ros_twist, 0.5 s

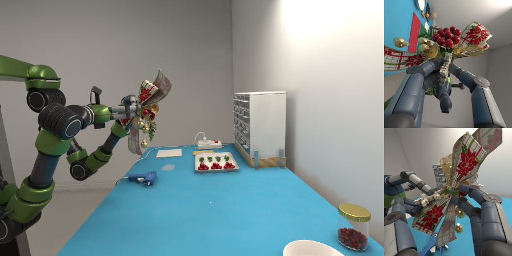R 590 -73 317, 78 63 2, 63 -78 -4, 95, tips 0 -93 135, 12 29 148, -12 9 147. L 578 -29 316, 42 -90 -5, 10 -1 99, 0, tips 0 7 143, 12 -10 147, -12 -11 147. Camera 808 -790 364, -3 99 -17, 100 2 -6

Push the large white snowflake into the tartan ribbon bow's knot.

right_twist: {linear: {x: 0.000, y: 0.000, z: 0.000}, angular: {x: 0.00, y: 0.00, z: 0.00}}
right_gripper: {position: 0.095}
right_thumb: {thumb_x: 0.000, thumb_y: 0.000, thumb_z: 0.000}
right_index: {index_x: 0.000, index_y: 0.000, index_z: 0.000}
right_middle: {middle_x: 0.000, middle_y: 0.000, middle_z: 0.000}
left_twist: {linear: {x: 0.000, y: 0.000, z: 0.000}, angular: {x: 0.00, y: 0.00, z: 0.00}}
left_gripper: {position: 0.000}
left_thumb: {thumb_x: 0.000, thumb_y: 0.000, thumb_z: 0.000}
left_index: {index_x: 0.000, index_y: 0.000, index_z: 0.000}
left_middle: {middle_x: 0.000, middle_y: 0.000, middle_z: 0.000}
